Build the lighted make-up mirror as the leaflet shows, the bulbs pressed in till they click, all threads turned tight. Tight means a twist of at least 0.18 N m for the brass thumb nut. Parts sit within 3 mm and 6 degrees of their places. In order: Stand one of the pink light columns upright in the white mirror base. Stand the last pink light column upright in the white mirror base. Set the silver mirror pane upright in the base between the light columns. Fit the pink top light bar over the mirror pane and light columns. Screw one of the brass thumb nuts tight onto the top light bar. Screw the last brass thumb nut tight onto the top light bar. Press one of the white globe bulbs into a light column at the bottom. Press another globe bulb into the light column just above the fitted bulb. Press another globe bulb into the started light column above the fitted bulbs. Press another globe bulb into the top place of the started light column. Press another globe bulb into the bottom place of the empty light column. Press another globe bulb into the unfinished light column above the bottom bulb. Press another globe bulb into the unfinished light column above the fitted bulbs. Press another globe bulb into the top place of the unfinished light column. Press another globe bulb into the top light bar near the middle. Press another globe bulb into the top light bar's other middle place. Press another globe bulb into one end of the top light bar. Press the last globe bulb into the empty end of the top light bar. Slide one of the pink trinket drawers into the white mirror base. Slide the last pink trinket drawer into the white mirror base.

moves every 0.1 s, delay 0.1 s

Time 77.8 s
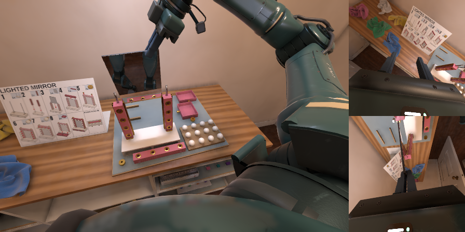C544 R480538357443582505526523406004e576526338 L381531281454571553576500565054e374537202 E465544

R501500489503502502500
R501500491501503501500
hold
R500499500496501500500
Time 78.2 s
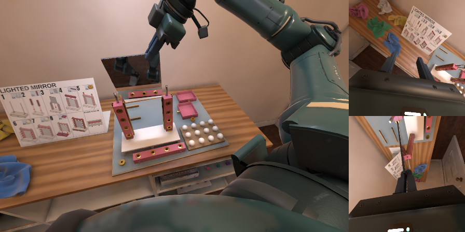C544 R480539354442581511522528407004e579527337 L381531281454571553576500565054e374537202 E465544

R499499507493500500500e494496502
R498499513491500499500
R497501519489499499500
R496504522488498499500
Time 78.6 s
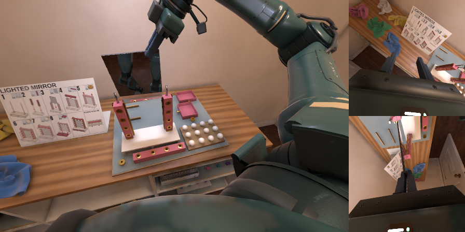C544 R480538358443582503522518404004e577526338 L381531281454571553576500565054e374537202 E465544

R496508524488497498500
R497511525489497498500
R498513517
R500513508498498499500
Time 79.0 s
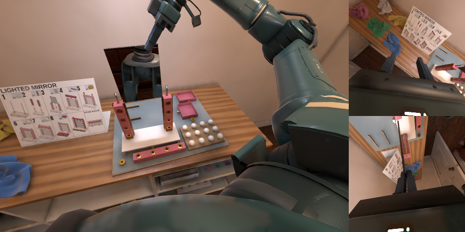C544 R478537367445583488524502403004e568525342 L381531281454571553576500565054e374537202 E465544

hold
hold
R500505503
R500497502501499498500
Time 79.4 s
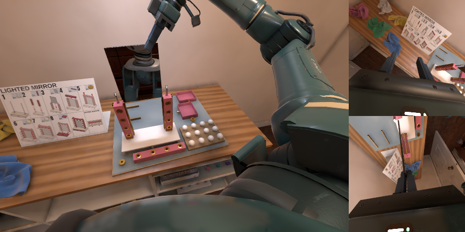C544 R478537367445582487524501403004e567525342 L381531281454571553576500565054e374537202 E465544

R500491497501505497500
R499486490500512497500
R499487485500516496500
R499490486500517495500e503486496
